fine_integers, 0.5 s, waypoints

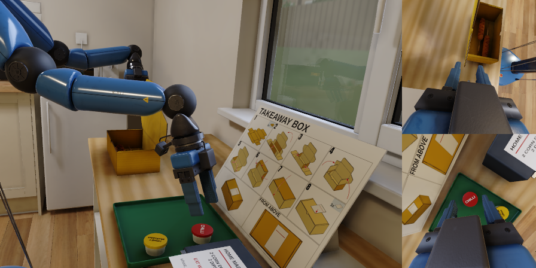R 628 -516 92, 23 -26 -94, -75 -66 0, 61. L 624 229 196, -1 -64 -77, -100 -2 2, 39. Base. Camera 373 -1096 417, 37 89 -26, 93 -36 7
62844,-51646,9200,26912,-12249,4787,6052,62408,22929,19636,18376,-17875,6439,3873,0,0,0

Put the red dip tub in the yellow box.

62825,-51495,2780,26910,-12244,4760,6052,62403,22941,19635,18375,-17874,6440,3873,-16,4,1
